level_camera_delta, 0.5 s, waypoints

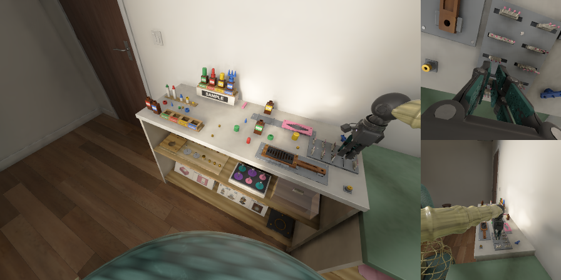R 577 521 441, 0 100 2, 50 -1 87, 12. Base. Head 10 45. Camera 592, 0 71 70, 100 0 0

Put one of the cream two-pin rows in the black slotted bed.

R326498507499499500490 B500500500
